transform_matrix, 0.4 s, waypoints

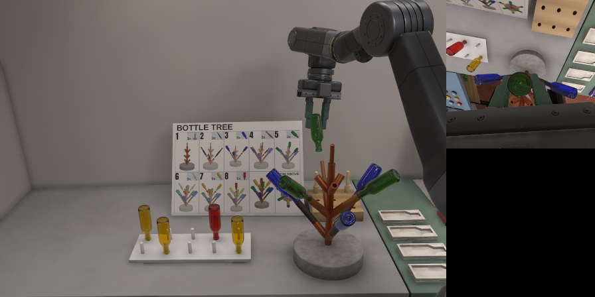R 590 -314 312, -8 27 -96, -62 -77 -16, 32. Base. Camera -10 685 712, 64 -67 -37, -73 -68 -5
matrix: 0.782 -0.618 -0.084 0.590 -0.579 -0.769 0.270 -0.314 -0.232 -0.163 -0.959 0.312; gripper: 0.032
base: 0.000 0.000 0.000

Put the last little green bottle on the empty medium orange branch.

matrix: 0.782 -0.617 -0.088 0.586 -0.578 -0.771 0.268 -0.317 -0.233 -0.158 -0.959 0.314; gripper: 0.000
